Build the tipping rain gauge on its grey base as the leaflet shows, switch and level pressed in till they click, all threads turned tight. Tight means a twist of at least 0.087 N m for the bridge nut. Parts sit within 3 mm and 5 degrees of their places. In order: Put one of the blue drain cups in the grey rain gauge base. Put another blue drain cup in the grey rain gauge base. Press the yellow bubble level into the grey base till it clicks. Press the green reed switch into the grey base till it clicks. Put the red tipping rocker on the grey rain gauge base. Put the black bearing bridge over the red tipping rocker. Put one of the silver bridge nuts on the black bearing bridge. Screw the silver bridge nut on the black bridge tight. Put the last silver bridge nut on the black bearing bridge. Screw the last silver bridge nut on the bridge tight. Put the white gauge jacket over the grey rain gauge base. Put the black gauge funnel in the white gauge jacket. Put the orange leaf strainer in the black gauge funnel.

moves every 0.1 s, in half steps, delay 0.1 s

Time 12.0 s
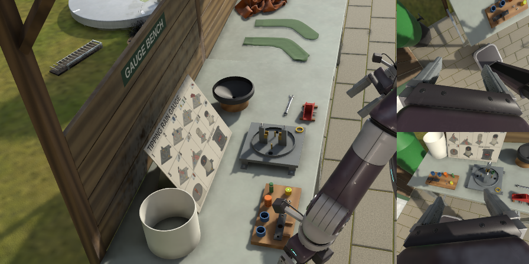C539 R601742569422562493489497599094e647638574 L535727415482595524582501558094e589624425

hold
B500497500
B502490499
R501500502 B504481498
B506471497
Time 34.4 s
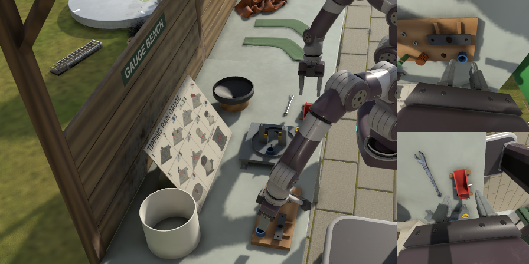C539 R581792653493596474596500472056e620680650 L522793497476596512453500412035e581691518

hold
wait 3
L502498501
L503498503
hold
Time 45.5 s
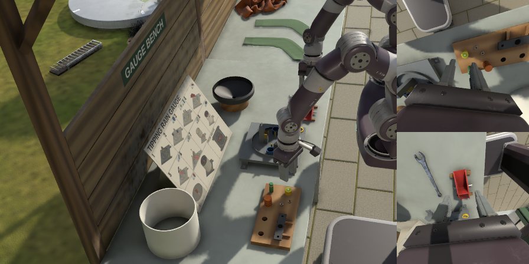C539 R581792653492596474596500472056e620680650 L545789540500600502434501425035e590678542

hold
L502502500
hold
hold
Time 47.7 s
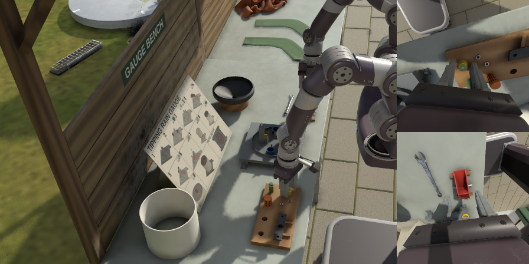C539 R581792653493596474596500472056e620680650 L546805540500600500434500425035e580687542

hold
L502498500500500500465
hold
hold
hold
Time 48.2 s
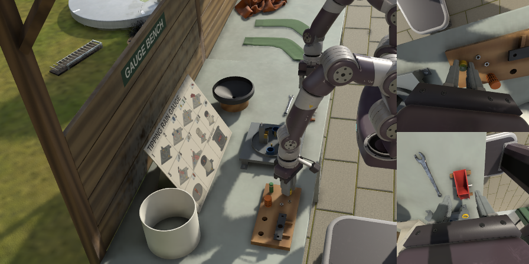C539 R581792653493596474596500472056e620680650 L546805540500600500434500425021e580687542

L502496500
L502488500
L506478501
L523468509500500502500
L538460522499500506500
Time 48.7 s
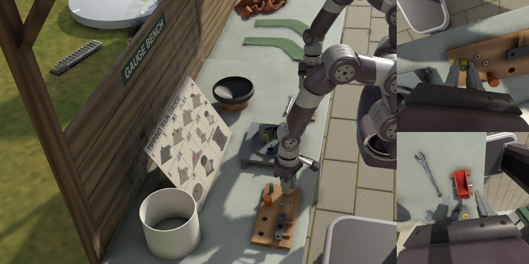C539 R581792653493596474596500472056e620680650 L546803540500600500434500425020e582686542

L547458551501502514500
L546458582505504521500
L538464602510504526500
L530470610514506525500
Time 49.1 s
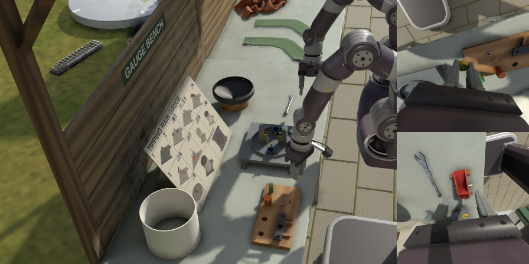C539 R581792653493596474596500472056e620680650 L554794550489599500434493426020e597678547

L527476615516506517500
L526482619516506507500
L526488621511506495500
L526494621505506485500
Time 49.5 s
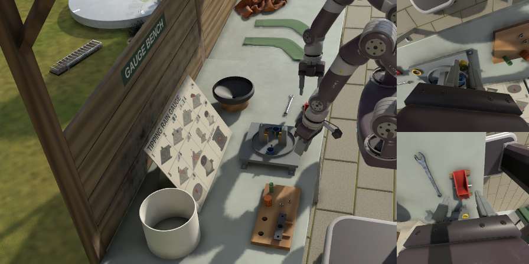C539 R581792653493596474596500472056e620680650 L560789574476597509432490427020e607675552

L524500620497506476500
L521504616490504474500
L516510605486504476500
L511516592488502482500
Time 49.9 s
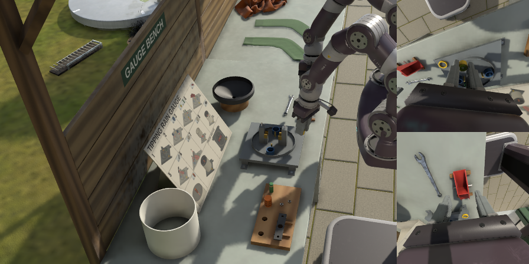C539 R581792653492596474596500472056e620680650 L565789599490599507429498430020e602677565

L502526571493502489500
L497532548497500495500
L497528523
L499520506
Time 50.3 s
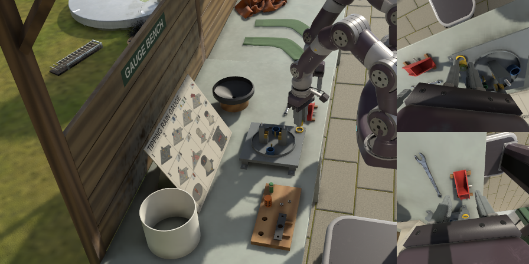C539 R581792654492596474596500472056e620680650 L566794615500600499428499431020e595684579

L502510500
hold
hold
hold
